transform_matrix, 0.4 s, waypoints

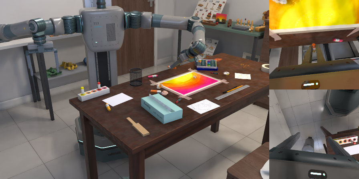R 483 -422 169, 0 0 -100, 0 100 0, 128. L 372 420 60, -67 -33 -66, 45 -89 0, 16. Base. Camera 1997 -348 686, -87 26 -41, 29 96 -2
right matrix: -1.000 0.000 -0.002 0.483 0.000 1.000 -0.001 -0.422 0.002 -0.001 -1.000 0.169; gripper: 0.128
left matrix: 0.587 0.448 -0.674 0.372 0.297 -0.894 -0.335 0.420 -0.753 -0.004 -0.658 0.060; gripper: 0.016
base: 0.000 0.000 0.000

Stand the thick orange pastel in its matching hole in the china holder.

right matrix: -1.000 0.000 -0.003 0.484 0.000 1.000 -0.001 -0.423 0.003 -0.001 -1.000 0.168
left matrix: 0.806 0.422 -0.415 0.408 0.375 -0.907 -0.192 0.279 -0.457 -0.001 -0.889 0.166; gripper: 0.009
